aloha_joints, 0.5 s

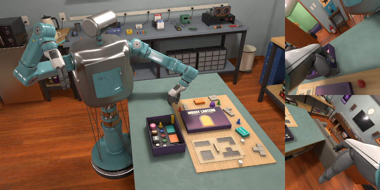R joints 114 45 -50 92 76 -115 38, 489 -287 474, 0 0 -100, 100 0 0, 96, tips 15 -12 123, 21 106 124, 4 106 125. L joints 45 51 -24 91 94 -95 -65, 458 309 107, 0 0 -100, -1 100 0, 14, tips 15 -26 124, 15 -66 126, 7 -44 74. Torso joints 307. Base. Camera 1437 -329 958, -76 33 -56, 44 90 -6
[0.793, 0.895, -0.427, 1.592, 1.648, -1.654, -1.134, 0.14, 0.015, -0.026, 0.124, 0.015, -0.066, 0.126, 0.007, -0.044, 0.074, 1.992, 0.791, -0.876, 1.604, 1.319, -2.004, 0.671, 1.00, 0.015, -0.012, 0.123, 0.021, 0.106, 0.124, 0.004, 0.106, 0.125, 0.307, 0.000, 0.000, 0.000]

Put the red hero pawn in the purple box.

[0.561, 1.058, -0.286, 1.613, 1.712, -1.526, -1.172, 0.14, 0.015, -0.026, 0.124, 0.015, -0.067, 0.126, 0.007, -0.044, 0.074, 1.993, 0.791, -0.876, 1.605, 1.320, -2.005, 0.672, 1.00, 0.015, -0.012, 0.123, 0.021, 0.106, 0.124, 0.004, 0.106, 0.125, 0.307, 0.000, 0.000, 0.000]
